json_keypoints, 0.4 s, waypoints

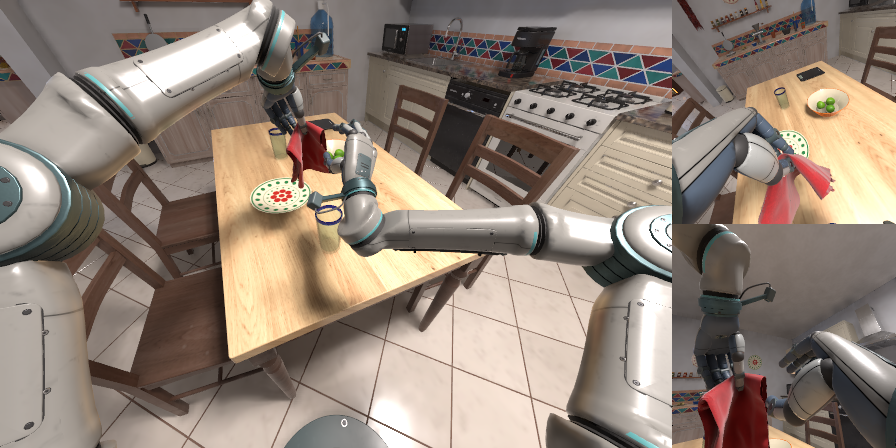R 606 -15 333, 89 42 -18, 37 -43 82, 45, tips 15 17 122, 21 77 123, 4 78 123, -13 78 120, -28 80 107. L 690 61 337, 17 -31 -94, -88 -47 0, 0, tips 15 -38 123, 21 -52 120, 3 -49 124, -13 -48 119, -27 -49 106. Camera 133 -3 539, 73 -3 -69, -4 -100 0
{"right": {"points": [499.7, -65.3, 354.0, 594.5, -0.7, 306.0, 618.5, -28.9, 359.6], "thumb": [15.0, 17.5, 121.7], "index": [21.0, 77.5, 123.1], "middle": [3.9, 77.8, 122.9], "ring": [-12.6, 78.5, 119.6], "little": [-27.7, 79.6, 106.6]}, "left": {"points": [670.1, 97.5, 449.7, 681.2, 55.9, 337.3, 698.9, 65.2, 337.4], "thumb": [15.2, -38.3, 123.0], "index": [21.0, -52.1, 120.3], "middle": [3.5, -48.8, 123.7], "ring": [-12.5, -47.6, 119.5], "little": [-27.4, -49.5, 105.7]}}

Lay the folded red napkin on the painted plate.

{"right": {"points": [532.6, -39.4, 377.6, 620.6, 29.1, 323.4, 652.1, -14.9, 354.8], "thumb": [15.0, 18.7, 121.7], "index": [21.0, 76.0, 123.1], "middle": [3.9, 76.3, 122.9], "ring": [-12.6, 76.5, 119.6], "little": [-27.7, 79.2, 106.6]}, "left": {"points": [670.1, 97.7, 449.8, 681.1, 56.0, 337.3, 699.0, 65.4, 337.4], "thumb": [17.0, -54.0, 117.1], "index": [20.5, -45.7, 118.2], "middle": [4.7, -43.9, 121.5], "ring": [-12.5, -47.9, 119.4], "little": [-27.4, -50.3, 106.2]}}
